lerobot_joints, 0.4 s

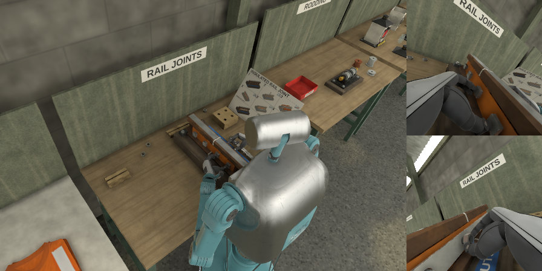R joints -8 11 15 110 98 -61 -18, 402 -174 113, 11 95 -30, 94 0 34, 9, tips 15 30 124, 15 63 125, 7 45 63. L joints 0 18 -41 124 14 -32 73, 359 -59 113, 4 -94 -34, -100 -5 0, 72, tips 15 -4 124, 24 -90 126, 6 -90 125. Torso joints 309. Base. Camera -238 678 1329, 48 -48 -74, -64 -77 8
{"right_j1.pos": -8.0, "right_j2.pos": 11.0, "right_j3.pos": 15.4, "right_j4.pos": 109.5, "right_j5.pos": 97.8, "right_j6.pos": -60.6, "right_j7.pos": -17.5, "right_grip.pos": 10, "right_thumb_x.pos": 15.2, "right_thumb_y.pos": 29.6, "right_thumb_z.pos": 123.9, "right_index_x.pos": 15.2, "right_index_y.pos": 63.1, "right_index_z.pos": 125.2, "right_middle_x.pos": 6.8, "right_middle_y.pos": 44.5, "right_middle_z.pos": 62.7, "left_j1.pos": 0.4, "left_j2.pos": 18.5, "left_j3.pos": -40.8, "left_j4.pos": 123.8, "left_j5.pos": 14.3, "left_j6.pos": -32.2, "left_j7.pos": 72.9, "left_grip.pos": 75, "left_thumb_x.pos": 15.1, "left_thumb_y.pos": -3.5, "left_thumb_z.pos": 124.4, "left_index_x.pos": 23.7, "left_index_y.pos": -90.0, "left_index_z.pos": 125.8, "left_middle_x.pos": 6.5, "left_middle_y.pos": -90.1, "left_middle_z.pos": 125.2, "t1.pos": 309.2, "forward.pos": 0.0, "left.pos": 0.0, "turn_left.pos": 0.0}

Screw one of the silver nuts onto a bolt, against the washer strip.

{"right_j1.pos": -8.5, "right_j2.pos": 12.2, "right_j3.pos": 13.6, "right_j4.pos": 109.9, "right_j5.pos": 98.5, "right_j6.pos": -58.3, "right_j7.pos": -17.6, "right_grip.pos": 0, "right_thumb_x.pos": 16.4, "right_thumb_y.pos": 43.7, "right_thumb_z.pos": 119.9, "right_index_x.pos": 17.4, "right_index_y.pos": 49.8, "right_index_z.pos": 120.9, "right_middle_x.pos": 6.8, "right_middle_y.pos": 44.6, "right_middle_z.pos": 62.6, "left_j1.pos": 0.1, "left_j2.pos": 18.0, "left_j3.pos": -40.7, "left_j4.pos": 123.8, "left_j5.pos": 13.7, "left_j6.pos": -32.3, "left_j7.pos": 72.9, "left_grip.pos": 74, "left_thumb_x.pos": 16.7, "left_thumb_y.pos": -4.6, "left_thumb_z.pos": 124.8, "left_index_x.pos": 23.8, "left_index_y.pos": -90.0, "left_index_z.pos": 125.8, "left_middle_x.pos": 6.5, "left_middle_y.pos": -90.3, "left_middle_z.pos": 125.3, "t1.pos": 309.0, "forward.pos": 0.0, "left.pos": 0.0, "turn_left.pos": 0.0}
